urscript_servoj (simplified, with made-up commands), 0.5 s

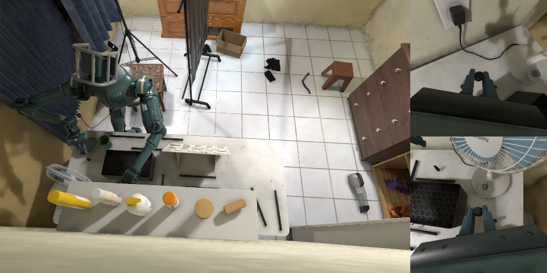R joints 112 50 -100 128 72 -72 65, 459 -137 218, 58 14 -80, 29 -95 4, 18. L joints 97 23 -103 52 113 -48 -18, 716 126 171, 48 -42 -77, -65 -76 1, 18. Torso joints 284. Base. Camera 891 610 1582, -39 0 -92, -4 100 2
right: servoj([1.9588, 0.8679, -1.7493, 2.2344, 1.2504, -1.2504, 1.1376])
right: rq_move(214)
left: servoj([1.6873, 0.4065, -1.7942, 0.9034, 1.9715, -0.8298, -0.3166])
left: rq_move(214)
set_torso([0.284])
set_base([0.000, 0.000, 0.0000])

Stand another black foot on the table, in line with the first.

right: servoj([2.0289, 0.7345, -1.7144, 2.2603, 1.3164, -1.3520, 1.3345])
right: rq_move(255)
left: servoj([1.8188, 0.4525, -1.8123, 1.0044, 1.9831, -0.9044, -0.2357])
left: rq_move(255)
